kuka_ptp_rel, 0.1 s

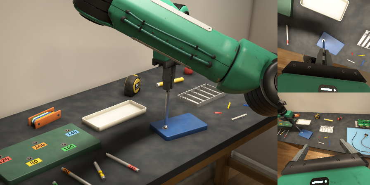R joints 71 31 -44 125 -109 86 26, 522 -30 323, 45 61 -65, 82 -58 2, 110. L joints -33 119 27 118 -73 70 85, 482 384 160, 0 0 -100, 70 -71 0, 8. Torso joints 567. Camera -741 662 698, 90 -14 -41, -14 -99 3

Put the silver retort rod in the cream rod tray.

L: PTP_REL {A1 0.89, A2 0.95, A3 -1.37, A4 -0.04, A5 0.81, A6 -0.97, A7 11.80}
L: GRIP(0.0)
